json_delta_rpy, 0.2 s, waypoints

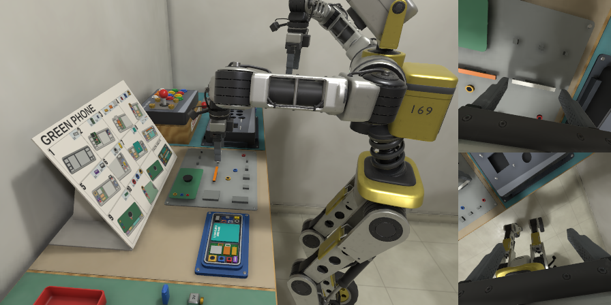R 299 -165 272, 0 0 -100, 0 -100 0, 110. L 469 87 33, 0 0 -100, 30 -95 0, 90. Base. Camera 118 894 496, 32 -82 -47, -93 -37 2

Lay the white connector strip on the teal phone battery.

{"left": {"position": {"x": -0.1, "y": 0.2, "z": -8.9}, "rotation": {"roll": 0.0, "pitch": -0.1, "yaw": -0.1}}, "base": {"forward": -0.1, "left": 0.0, "turn_left": 0.0}}
